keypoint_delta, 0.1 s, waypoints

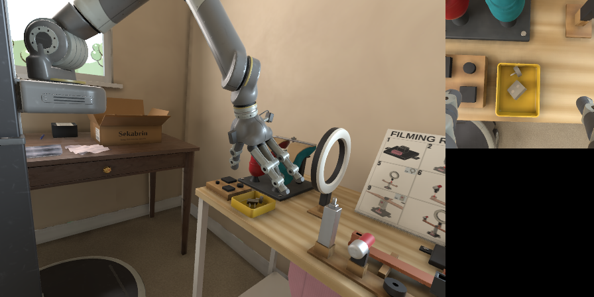R 111 195 602, 27 94 22, 63 0 -78, 152, tips 0 -91 176, 30 124 157, 0 89 178, -30 124 157. Base. Camera 312, 2 22 98, 100 -8 0

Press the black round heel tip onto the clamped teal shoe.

R499501509522499490474505498t500510500i500499501m500489500r500499501 B501500500
